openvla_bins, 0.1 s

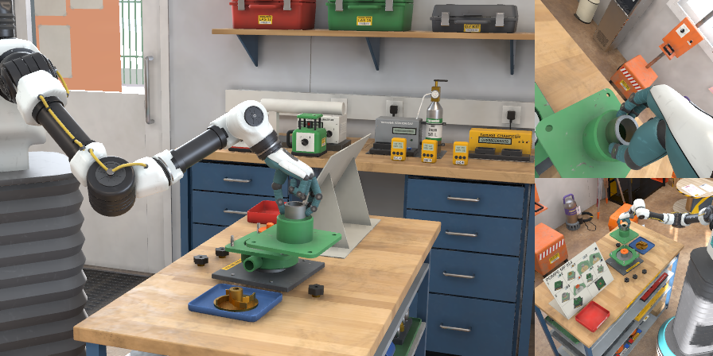R 60 66 1714, -1 98 20, 100 2 -1, 36, tips 15 21 124, 24 72 125, 6 74 126, -10 43 56, -22 42 51. Base. Camera 615, 1 -98 -20

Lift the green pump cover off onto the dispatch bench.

133 139 115 128 128 128 57 128 128 128 128 128 128 128 128 128 128 128 128 128 128 128 128 128 128
